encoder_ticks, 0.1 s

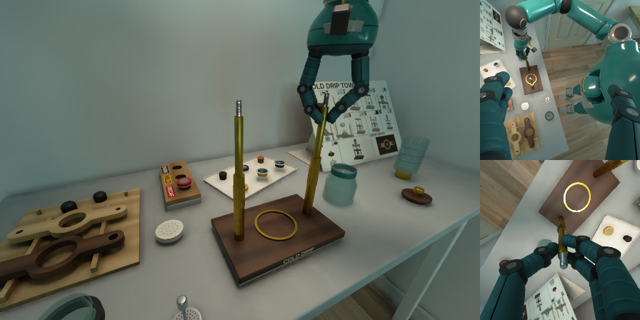R joints 85 58 -56 95 89 -100 -4, 502 -206 991, 0 0 -100, 53 85 0, 0, tips 0 -9 145, 12 10 146, -12 4 145. L joints 112 55 -29 77 -49 107 -101, 379 84 1382, -16 -67 -72, -98 5 17, 126, tips 0 75 145, 12 -74 147, -12 -74 147. Torso joints 469. Base. Head -9 24. Camera 199 -14 1053, 90 -14 -41, -15 -99 0
3011,2711,1414,3124,3062,910,1998,0,0,-9,145,12,10,146,-12,4,145,3318,2671,1722,2924,1492,3262,902,126,0,75,145,12,-74,147,-12,-74,147,469,0,0,2048,1950,2321

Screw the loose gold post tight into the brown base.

3007,2707,1422,3129,3057,905,2312,0,0,-2,142,12,5,144,-12,2,144,3317,2671,1722,2924,1493,3263,902,126,0,75,145,12,-74,147,-12,-74,147,469,0,0,2048,1950,2321
